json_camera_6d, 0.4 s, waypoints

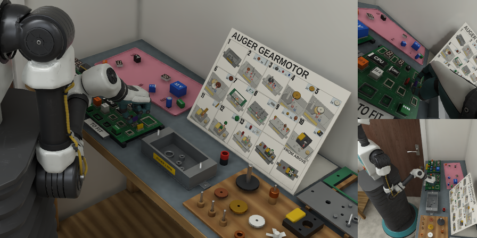R -128 -5 1708, 3 76 64, 73 -45 51, 6, tips 15 32 124, 15 63 125, 7 43 70, -10 41 62, -21 39 56. Base. Camera 1039, 6 -81 -58
{"arm": {"position": [-0.128, -0.005, 1.708], "rotation": [-0.678, -0.459, 0.574, 0.734, -0.452, 0.506], "gripper": 0.006, "thumb": [0.015, 0.032, 0.124], "index": [0.015, 0.063, 0.125], "middle": [0.007, 0.043, 0.070], "ring": [-0.010, 0.041, 0.062], "little": [-0.021, 0.039, 0.056]}, "base": [0.000, 0.000, 0.000]}

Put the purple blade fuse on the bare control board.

{"arm": {"position": [-0.128, 0.000, 1.711], "rotation": [-0.713, -0.419, 0.563, 0.689, -0.567, 0.451], "gripper": 0.000, "thumb": [0.015, 0.035, 0.124], "index": [0.015, 0.060, 0.125], "middle": [0.007, 0.043, 0.070], "ring": [-0.010, 0.041, 0.062], "little": [-0.021, 0.039, 0.057]}, "base": [0.000, 0.000, 0.000]}
